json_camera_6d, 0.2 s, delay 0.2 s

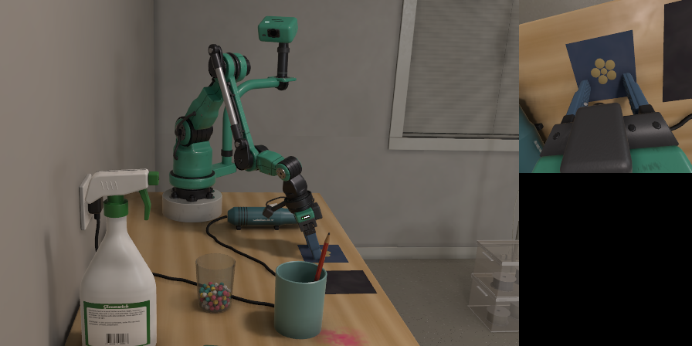R 112 154 1207, 30 91 30, 11 28 -96, 49. Camera 489, 4 -96 -27
{"arm": {"position": [0.112, 0.154, 1.207], "rotation": [0.947, -0.321, 0.012, 0.106, 0.277, -0.955], "gripper": 0.049}}

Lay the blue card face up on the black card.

{"arm": {"position": [0.126, 0.156, 1.210], "rotation": [0.947, -0.321, 0.012, 0.106, 0.277, -0.955], "gripper": 0.049}}
